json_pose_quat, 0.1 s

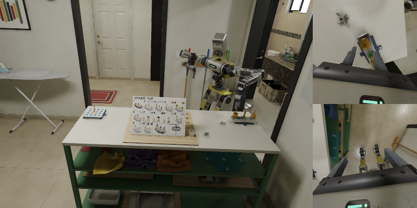R 404 7 262, 0 0 -100, 0 -100 0, 110. L 295 592 152, 0 0 -100, -90 -43 0, 49. Base. Camera 1625 1700 927, -40 -81 -44, -90 43 3
{"right": {"position": [0.404, 0.007, 0.262], "rotation": [0.000, -1.000, 0.001, 0.000], "gripper": 0.110}, "left": {"position": [0.295, 0.592, 0.152], "rotation": [0.001, -0.846, 0.533, 0.000], "gripper": 0.049}, "base": [0.000, 0.000, 0.000]}

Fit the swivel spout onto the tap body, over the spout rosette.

{"left": {"position": [0.295, 0.592, 0.151]}, "base": [0.003, 0.000, -0.005]}
